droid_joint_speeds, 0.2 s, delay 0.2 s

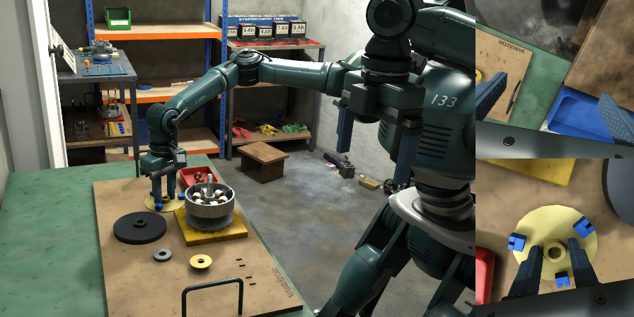R joints 94 51 -110 76 -83 75 -86, 535 -362 28, 1 0 -100, 94 33 0, 32. L joints 125 40 -92 100 -60 105 -117, 402 166 325, 1 0 -100, 0 100 0, 110. Torso joints 378. Base. Camera 884 618 599, -45 -79 -41, -88 48 4

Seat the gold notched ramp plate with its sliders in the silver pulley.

[0.04, 0.01, 0.01, 0.02, 0.01, 0.04, 0.00, 1.00, 0.00, 0.00, 0.00, 0.00, 0.00, 0.00, 0.00, 0.00, 0.000, 0.000, 0.000, 0.00]
